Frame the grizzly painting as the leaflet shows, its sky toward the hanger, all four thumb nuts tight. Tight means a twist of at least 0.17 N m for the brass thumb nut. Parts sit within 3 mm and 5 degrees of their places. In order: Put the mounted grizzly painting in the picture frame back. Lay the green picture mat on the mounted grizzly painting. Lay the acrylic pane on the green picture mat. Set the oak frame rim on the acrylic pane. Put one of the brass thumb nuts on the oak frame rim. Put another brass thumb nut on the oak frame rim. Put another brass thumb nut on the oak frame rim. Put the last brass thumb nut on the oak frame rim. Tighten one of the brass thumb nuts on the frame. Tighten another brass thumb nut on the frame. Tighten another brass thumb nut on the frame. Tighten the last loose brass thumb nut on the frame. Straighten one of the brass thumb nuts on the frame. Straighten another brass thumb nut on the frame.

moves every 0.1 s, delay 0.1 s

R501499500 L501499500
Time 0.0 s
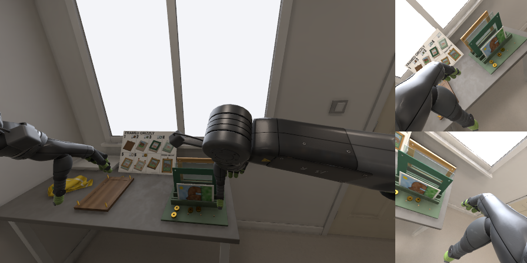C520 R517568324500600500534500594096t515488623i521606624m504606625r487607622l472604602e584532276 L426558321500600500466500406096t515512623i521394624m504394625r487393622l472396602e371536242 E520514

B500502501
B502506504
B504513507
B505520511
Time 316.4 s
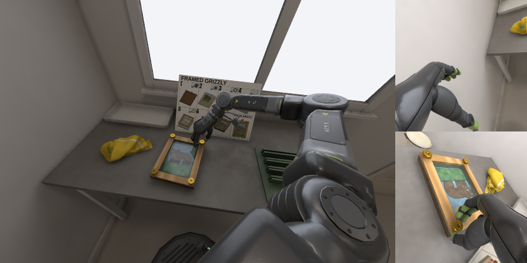C545 R514624357500600501417500444031t515524625i524570626m506570625r490541564l478540557e591554330 L380549223500600500558500418096t515512623i521394624m504394625r487393622l472396602e412527132 E464541

R499499501500438500500r500500502l500500501
R499500500500437499500l501500501
R499500500500437499500r500499501
R500499500500437499500
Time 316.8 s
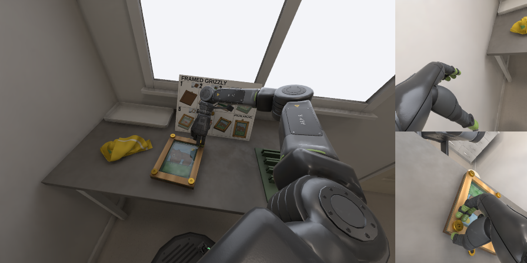C545 R514624357499600500489500401031t515524625i524570626m506570625r490541566l479540558e572554339 L380549223500600500558500418096t515512623i521394624m504394625r487393622l472396602e413527132 E464540

R500499500500437499500l500499501e460494510
R500499500501438499500
R500499500501438499500
R501499500501438499500
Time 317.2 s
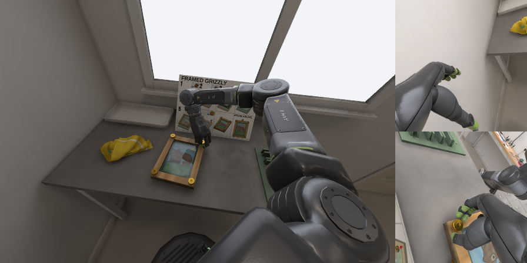C545 R514624357499600500569501428031t515524625i524570626m506570625r490540566l478539559e559552342 L380549223500600500558500418096t515512623i521394624m504394625r487393622l472396602e413527132 E464541

R501499500501437499500e491490501
R500499501501438500500
R500500500500438500500
R501500500500438499500e515490497
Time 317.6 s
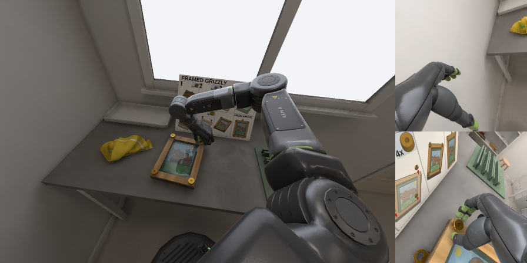C545 R514624357499600500600501507031t515524625i524570626m506570625r490540566l478539559e559548342 L380549223500600500558500418096t515512623i521394624m504394625r487393622l472396602e413527132 E464541

R501499500501438500500
R500499500500446500500
R500499500500461500500
R500500500500478500500t500506500i500494500m500495500
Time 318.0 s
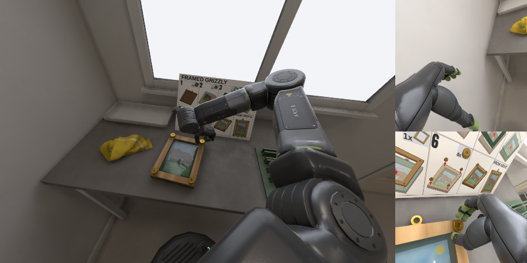C545 R514623356499600500569501572031t515524625i524570626m506570625r490540566l478539559e569544340 L380548223500600500558500418096t515512623i521394624m504394625r487393622l472396602e413527132 E464541

R500500500501491500500
R500499501500498500500t500506500i500494500m500495500
Rt500505500i500494500m500495500
Rt500501500i500494500m500497500
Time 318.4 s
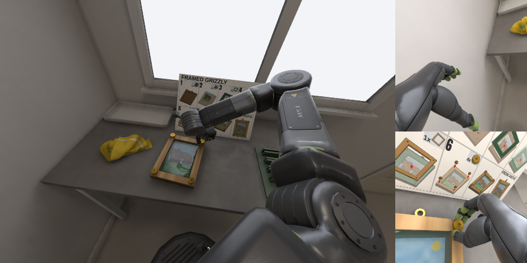C545 R514623356500600500563500578019t515529625i524563626m506564626r490540566l478539559e571544339 L380548223500600500558500418096t515512623i521394624m504394625r487393622l472396602e413527132 E464541

R500500500t500503499i499498499m500499499
Rt501509497i499497498m500497498r500500499l501500499
Rt501515496i499495498m500494498r500500497l501500497
Rt501516495i499492498m499492497
Rr500500497l501500497
